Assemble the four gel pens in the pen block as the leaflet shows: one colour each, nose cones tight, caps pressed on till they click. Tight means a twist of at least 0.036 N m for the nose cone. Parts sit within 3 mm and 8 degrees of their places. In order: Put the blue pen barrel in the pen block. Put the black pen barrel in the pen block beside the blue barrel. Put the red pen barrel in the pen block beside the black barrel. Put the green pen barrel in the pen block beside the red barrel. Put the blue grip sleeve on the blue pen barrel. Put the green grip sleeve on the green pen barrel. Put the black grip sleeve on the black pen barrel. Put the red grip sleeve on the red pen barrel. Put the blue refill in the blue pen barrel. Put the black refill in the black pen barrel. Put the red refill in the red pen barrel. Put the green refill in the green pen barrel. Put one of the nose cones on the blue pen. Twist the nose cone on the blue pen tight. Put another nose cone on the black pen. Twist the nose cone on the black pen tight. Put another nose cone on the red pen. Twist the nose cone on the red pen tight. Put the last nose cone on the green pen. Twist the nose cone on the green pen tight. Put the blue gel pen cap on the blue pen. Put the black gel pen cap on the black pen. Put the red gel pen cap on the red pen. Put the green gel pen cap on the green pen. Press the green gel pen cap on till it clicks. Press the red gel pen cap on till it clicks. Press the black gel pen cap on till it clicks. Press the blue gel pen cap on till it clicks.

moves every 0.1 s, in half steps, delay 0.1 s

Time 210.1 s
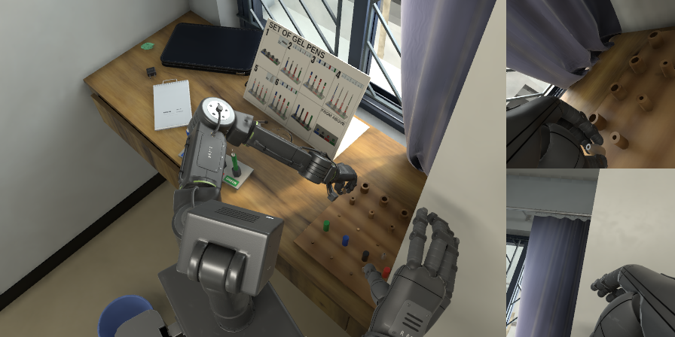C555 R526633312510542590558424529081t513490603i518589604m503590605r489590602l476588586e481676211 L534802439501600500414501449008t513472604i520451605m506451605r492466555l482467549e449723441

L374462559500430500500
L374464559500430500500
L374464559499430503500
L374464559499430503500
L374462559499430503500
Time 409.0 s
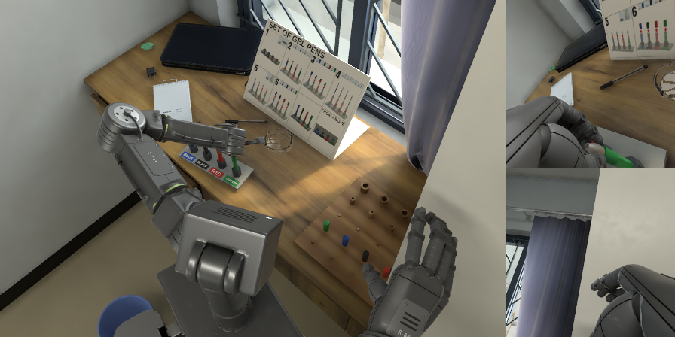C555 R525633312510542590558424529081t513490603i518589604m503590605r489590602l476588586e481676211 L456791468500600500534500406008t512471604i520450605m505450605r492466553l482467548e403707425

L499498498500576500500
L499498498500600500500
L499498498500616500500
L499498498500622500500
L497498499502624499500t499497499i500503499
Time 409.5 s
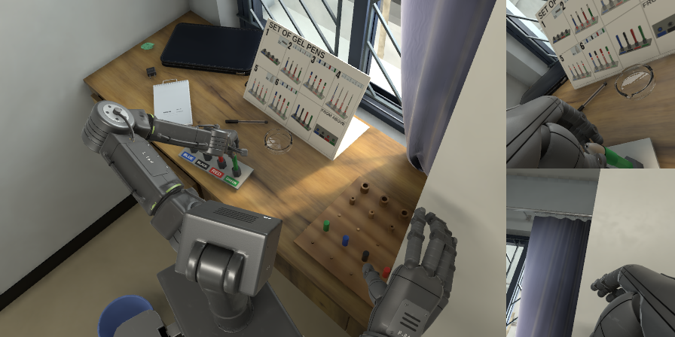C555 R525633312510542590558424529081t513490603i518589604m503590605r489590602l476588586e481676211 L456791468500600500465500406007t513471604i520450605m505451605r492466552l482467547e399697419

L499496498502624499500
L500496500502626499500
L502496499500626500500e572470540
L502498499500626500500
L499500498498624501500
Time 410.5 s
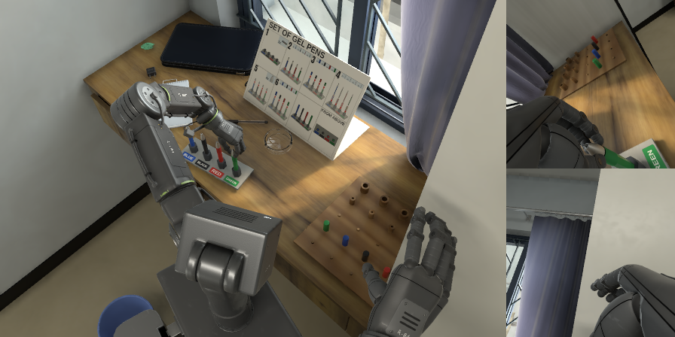C555 R525633312510542590558424529081t513490603i518589604m503590605r489590602l476588586e481676211 L456791468501600500412500547007t512471604i520451605m505451605r492466552l482467547e415696430

L497498499501514502500t500501500i500499500m500499500
L501498496500454500500i500498500m500498500
L501498496499410498500t500502500i500498500m500497500
L499498496499384498500t500503500i500497500m500497500
L497498497500374500500t500504500i500495500m500496500
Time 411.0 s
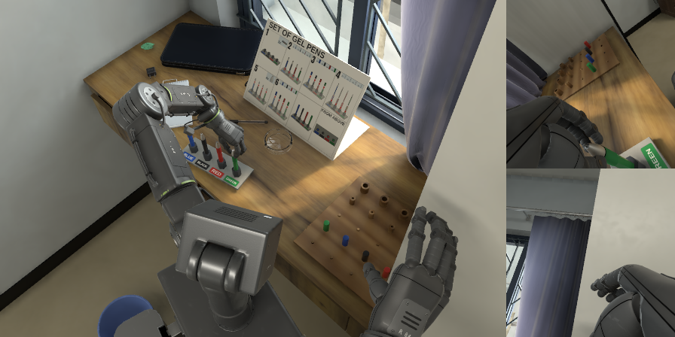C555 R525633312510542590558424529081t513490603i518589604m503590605r489590602l476588586e481676211 L456791468501600501405500530012t512473604i520448605m505448605r492466552l482467547e415695430

L497498497500372500500r500500502l500500501
L499498496500372500500
L499498496500372500500t501501500l500500501
L499498496498372501500r500500502l500500501
L498500494498372501500l500500501
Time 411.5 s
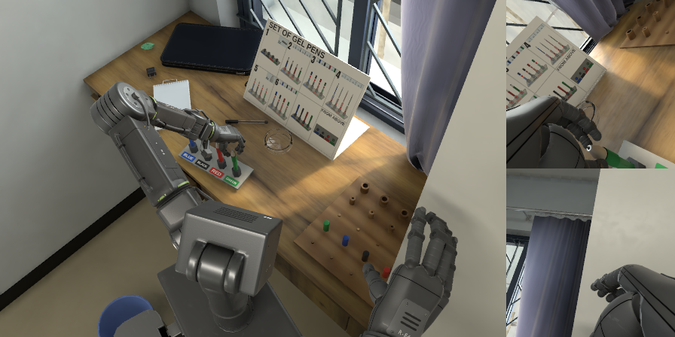C555 R525633312510542590558424529081t513490603i518589604m503590605r489590602l476588586e481676211 L456791468500600501419501441019t512476604i520444605m505445605r492466554l482467548e405689421

L500500494498374501500l500500501e438564476
L503500497500374500500l500500501
L504498501503374501500t500498500i500503500m500502500l501500501
L505496502503372501500t500496500i500505500m500504500
L505496502503380501500i500505500
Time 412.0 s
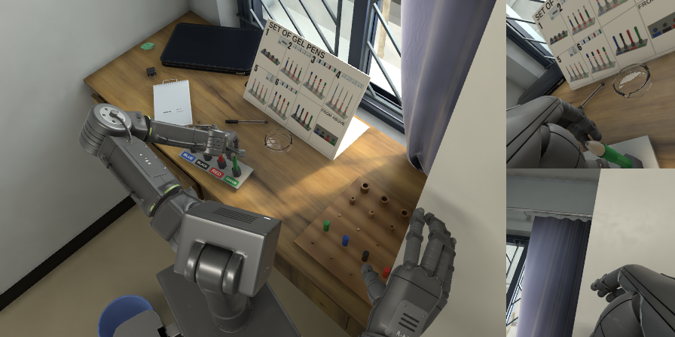C555 R525633312510542590558424529081t513490603i518589604m503590605r489590602l476588586e481676211 L456791467501600499498499400015t513475604i520447605m505447605r492466555l482467550e399702421

L504496501503414501500t500496500i500505500m501504500
L503498501503454501500t500496500i500505500m501504500
Li500506500m500504500
L500498500t500501500i499501500
Lt500496499i499502499m500501499r500500499
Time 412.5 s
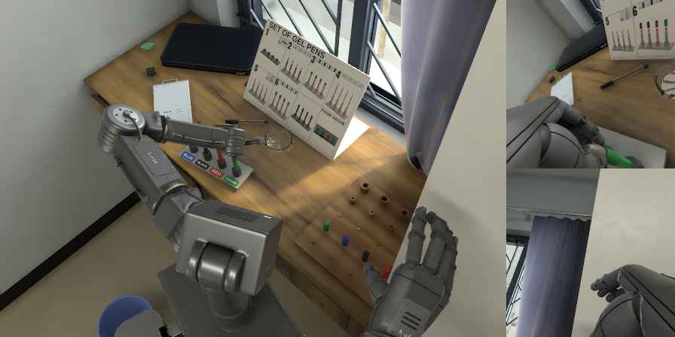C555 R525633312510542590558424529081t513490603i518589604m503590605r489590602l476588586e481676211 L456791468500600500535500406008t513472605i521452606m505451605r492466556l483467550e402707425

Lr500500498l500500499
L502498499500504500500t501494498i500503499m500501499l500500498
L502498499500522500500t501495499r500500498
L502498499500546500500i499503499r500500498
L499498498500576500500l500500499
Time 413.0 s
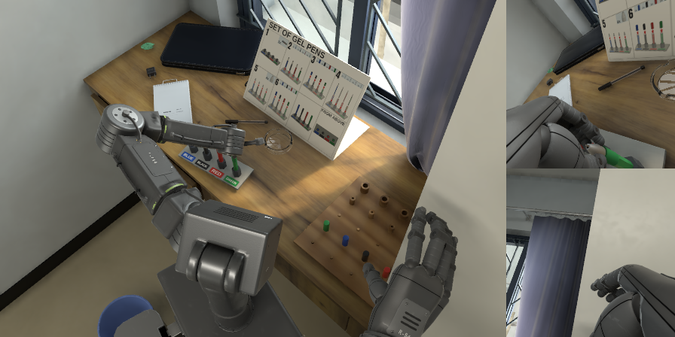C555 R525633312510542590558424529081t513490603i518589604m503590605r489590602l476588586e481676211 L456791468500600500529500404007t513471604i521452606m505451605r492466553l482467548e402707425

L499498498500600500500
L497498497500616500500
L499498498500622500500
L497498499502624499500
L500498500502624499500
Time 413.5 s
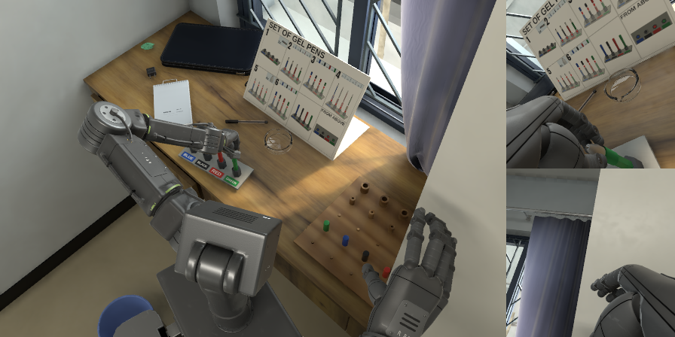C555 R525633312510542590558424529081t513490603i518589604m503590605r489590602l476588586e481676211 L456791468500600500449499414007t513471605i520452606m505451605r492466552l482467547e399696418

L500496500502624499500
L502498499502624499500e585462546
L502498499500626500500
L501500497498626501500
L497500497498624501500
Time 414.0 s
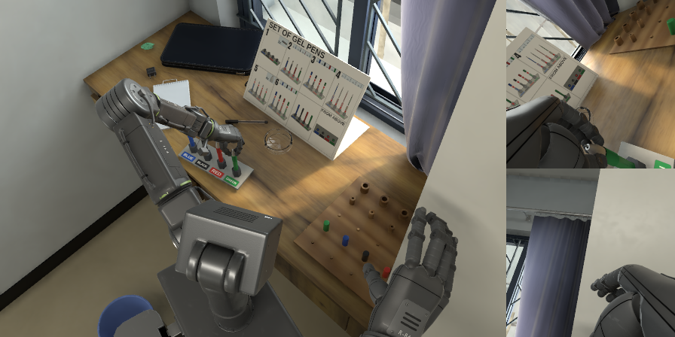C555 R525633312510542590558424529081t513490603i518589604m503590605r489590602l476588586e481676211 L456791468500600502401500487007t513471605i520452606m505451605r492466552l482467547e414689426

L497500497498622501500
L497500499498622501500
L499498498499614503500t499497499i500502499m500501500
L497498499499570503500t500499500i500501500
L499498498501516502500t500501500i500499500m500499500
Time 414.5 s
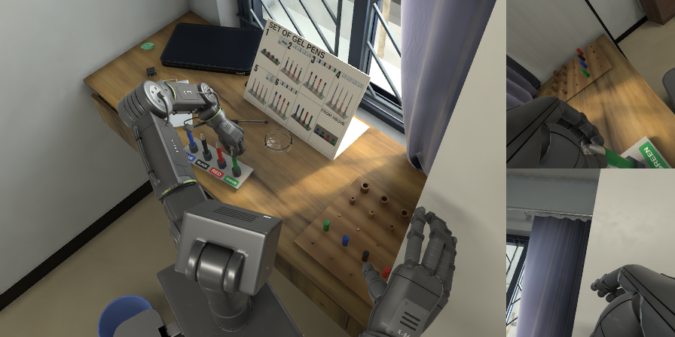C555 R525633313510542590558424529081t513490603i518589604m503590605r489590602l476588586e481676211 L456791468500600500420500560007t513471605i520452605m505451605r492466552l482467547e419698432

L501498497500454500500t500501500i500499500
L501498496499410498500t500502500i500498500m500498500
L499498496499384498500t500503500i500497500m500497500
L497498497500374500500t500505500i500493500m500495500r500500501
L497498497500372500500t500503500i500495500r500500502l500500501
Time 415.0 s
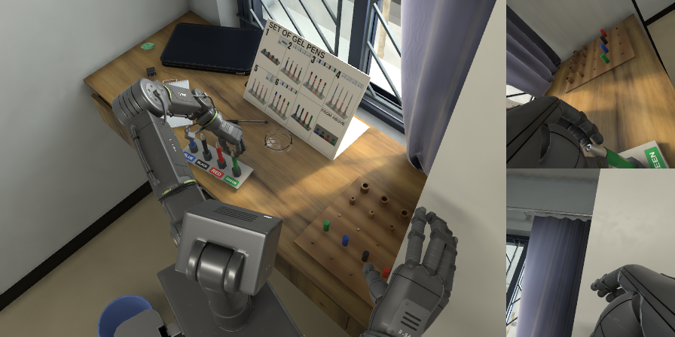C555 R525633312510542590558424529081t513490603i518589604m503590605r489590602l476588586e481676211 L456791468501600500402501522013t513474605i520449606m505448605r492466552l482467547e417694430

L497498497500372500500
L499498496500372500500r500500502l500500501
L498500494500372500500l500500501
L498500494498372501500l500500501e404564452
L500500494498374501500l500500501
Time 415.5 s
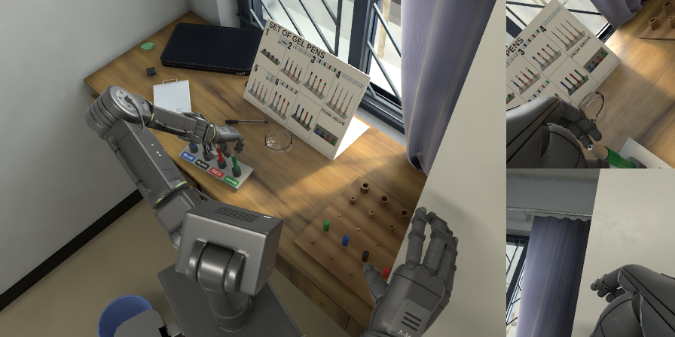C555 R525633312510542590558424529081t513490603i518589604m503590605r489590602l476588586e481676211 L456791468500600500431501427019t513477605i520445606m505445605r492466555l482467549e400693419

L503498497500374500500l500500501
L506496500503374501500t500496500i500504500m500503500
L507496502503372501500t500494500i500507500m500505500
L505496502503380501500t500494499
L505498502503414501500t500494499i499507499m500505500
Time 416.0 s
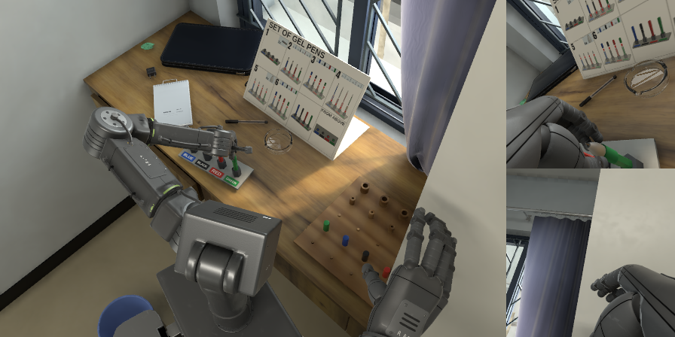C555 R525633312510542590558424529081t513490603i518589604m503590605r489590602l476588586e481676211 L456791467501600499507499400011t513473605i521449606m505448605r492466555l482467550e397704420

L503498501503454501500t500495500i499507499m500505500
L503498501t500501500i500502499m500503500
Lt501496499i499502499m500501499
Lr500499498l500500499
Lr500500498l500500498
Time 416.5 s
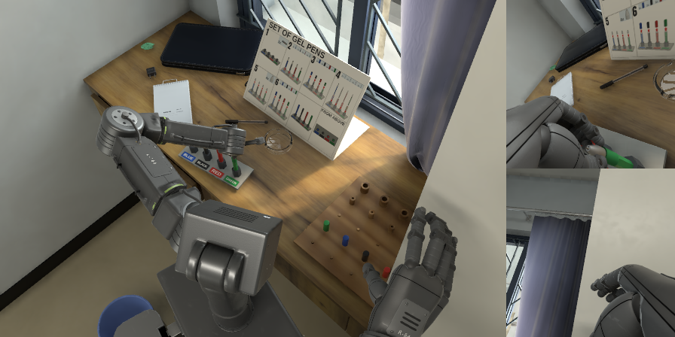C555 R525633312510542590558424529081t513490603i518589604m503590605r489590602l476588586e481676211 L456791467500600500535500406007t512471605i520452605m505451605r492466555l482467549e402709425

L502498499500504500500
L500498500500522500500r500500498
L499498498500544500500
L499498498500576500500
L499498498500600500500
